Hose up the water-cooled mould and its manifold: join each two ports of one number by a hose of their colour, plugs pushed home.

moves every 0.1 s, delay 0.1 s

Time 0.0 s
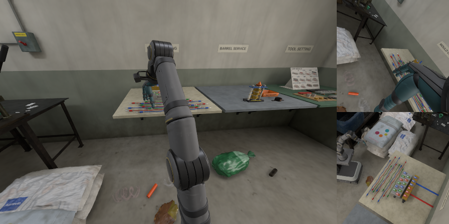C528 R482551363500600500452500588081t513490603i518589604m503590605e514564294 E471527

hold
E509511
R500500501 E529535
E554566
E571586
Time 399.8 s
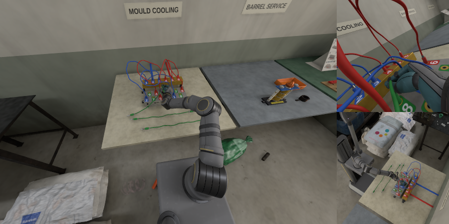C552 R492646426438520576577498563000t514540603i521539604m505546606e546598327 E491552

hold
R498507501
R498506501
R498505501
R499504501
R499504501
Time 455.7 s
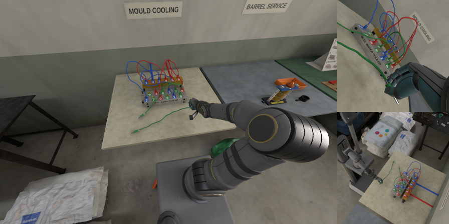C552 R540641367502595532472470591008t512529604i520550606m506549605e556552272 E491552

R464483508508504523500m499489495
R465485508506504523500t502520492i497489496m499490496
R465487507505505523500t502517494i497491497m499492497
R465489506503505523500m499491496
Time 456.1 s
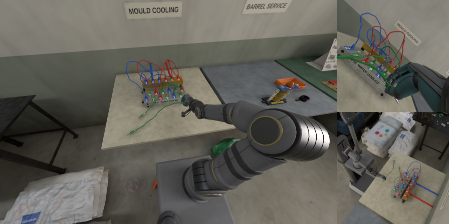C552 R526634370479588542487455588007t512530604i521550606m506549605e557552272 E491552

R466490506503505523500
R466492506502505523500
R465493506502505523500
R464495505501505524500
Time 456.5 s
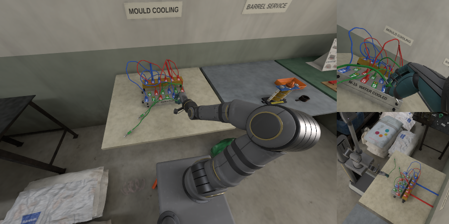C552 R514630372459578547506451587008t512529604i520550606m505549605e560554277 E491552

R463496505500505523500
R462498505500505523500
R462499506500506523500
R462501506499507523500
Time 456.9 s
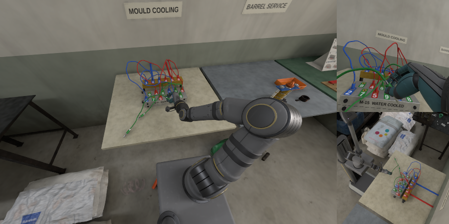C552 R501628374442564551524454586008t512529605i520550606m505549605e562558286 E491552

R463504507499508523500
R464508508500509522500
R465511510500511521500
R467515512500512520500
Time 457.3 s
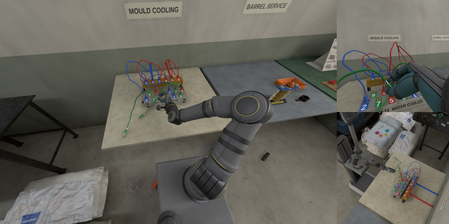C552 R488628376432547556543464583008t512529605i520550606m505549605e562567301 E491552

R469519514501513519500
R471522516501514518500
R473524520501515518500
R474523531501514516500e465549530
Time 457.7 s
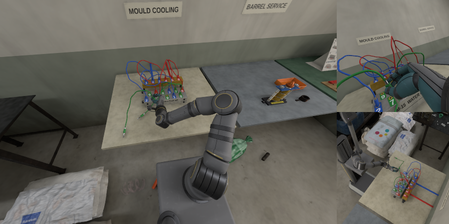C552 R477633381432530567562476574008t512529605i520550606m505549605e555581317 E491552

R475522543501512513500e466546523
R479517555t503519493e470538516
R484512561t504521491i498489496m499490495
R490508556500501501500t504523490i498488495m499489494
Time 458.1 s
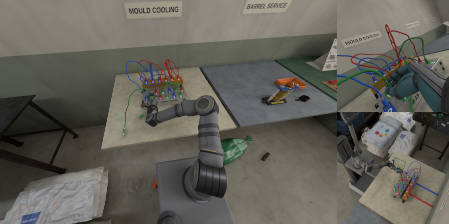C552 R469640394438519577576486564008t512529604i520550606m505549605e543597326 E491552

R493507545t504524489i498487495
R496504529
R498502516
hold
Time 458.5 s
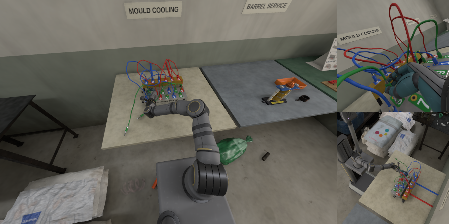C552 R465643410439518577576487563007t512530604i521550606m504548605e536604328 E491552

Rt503517494i498491497m500492496
hold
hold
hold
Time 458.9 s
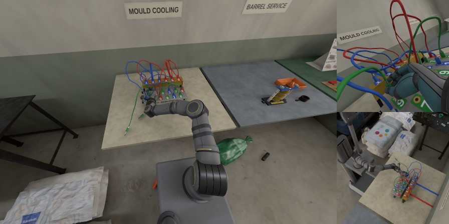C552 R465644411439518577576487563007t512529604i521550606m505549605e536604328 E491552

hold
R500500501
hold
hold
R500500506500500499500
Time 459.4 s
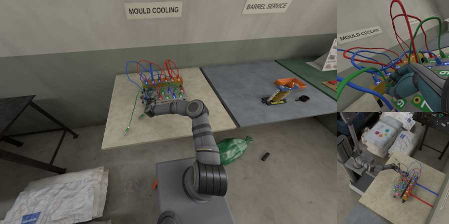C552 R465643411439518577576487563008t512529604i521550606m505549605e536604328 E491552

R500500511499500498500
R500501514499500497500
R500501514499500497500
R500500514499500497500
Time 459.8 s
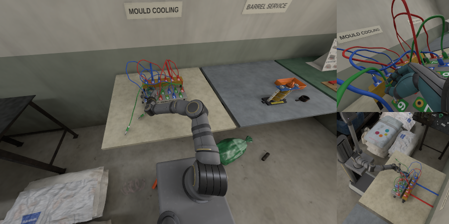C552 R466643414439520577576486563008t512529605i521550606m505549605e535605328 E491552

R500500514
R500502510
R500504506
R500506502
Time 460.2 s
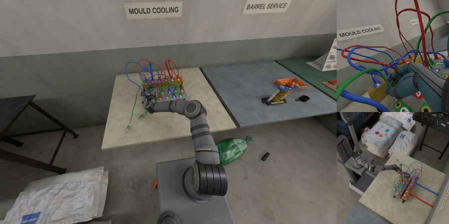C552 R466644418440522577576484564008t512529605i521550606m505549605e534605328 E491552

R500506501
R499506501
R499506501
hold
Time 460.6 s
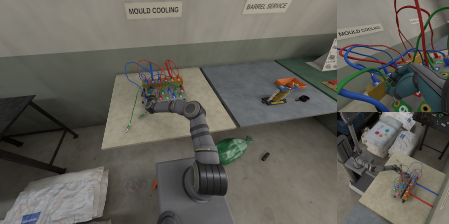C552 R466645419440522577576485563008t512529605i521550606m505549605e533607328 E491552

hold
hold
hold
R500505501t503521492i497489496m500491496
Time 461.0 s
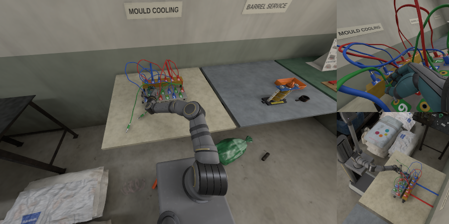C552 R466646419440522577576484564008t512529605i521550606m505548605e533607328 E491552

R500509501t504528486i497485493m500487493
R499513501t505529485i497484493
R499513501t505530485m499486493
R500512501499500499500t504532483i495481492m497485492
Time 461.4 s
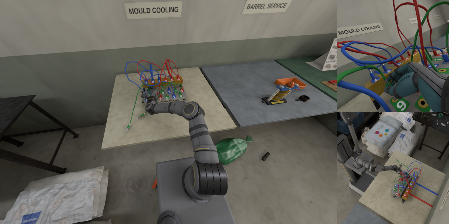C552 R466648419440521577576484563007t514530604i523550606m507548605e532608329 E491552

Rt503535480i493479490m497483491
Rt505538476i495476488m496481489
Ri499478490
Ri498478489
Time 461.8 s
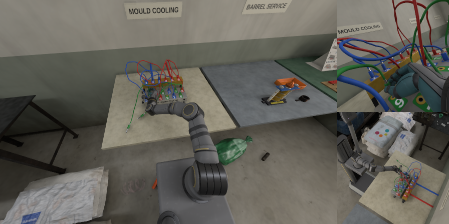C552 R466650419440522577576484563006t515530604i519550606m506548605e532609329 E491552

R499503501t502531484i498483493m498486493
R499501501t500511496i498494498m499495498
R499498501t500499500i499500500m499500500
R499495502498500502500t500498500i499501500m499501500
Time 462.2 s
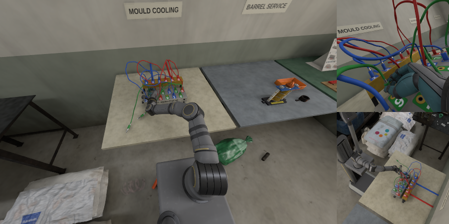C552 R466650418440522577576484564008t515529604i519551606m506548605e532609329 E491552

R499492502496500505500t500498500i499501500m500502500
R499489502495501507500t500499500i500502500m500502500
R499489502494501507500t500497499i500504499m500504499
R498489502494501507500i500503499
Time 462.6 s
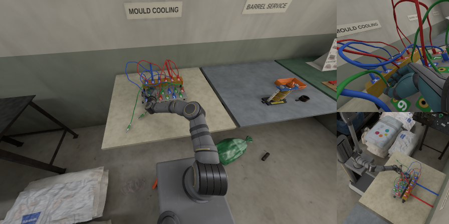C552 R466647419439522576577491564013t514526605i518553606m506551605e533608328 E491552

R498490502495500506500t500498500m500503500
R499493502497500504500t499499500i501500500
R500497502498500502500m500502501
R500499501
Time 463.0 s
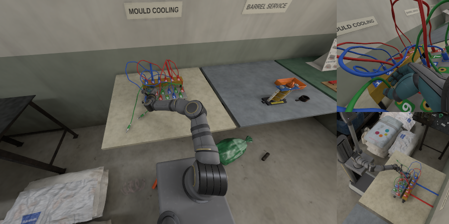C552 R465644419438522575577499564018t514524604i519555605m506553605e534605328 E491552

Rt499500500
Rm500502500
hold
Rt499503500i501496500m500497500
Rt500504500i501495500m500496500
Ri500495500m500495500
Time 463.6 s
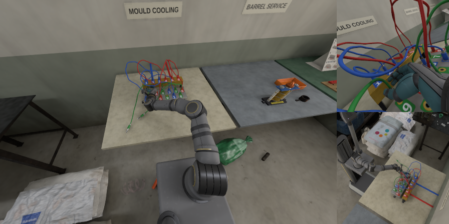C552 R465644419438522575577500563017t513524604i520554605m505554605e535605328 E491552

Rt500503500i500494500m500495500
Rt500503500i500495500m500495500
Rt500503500i500494500m500495500
Rt500503501i500494500m500495500
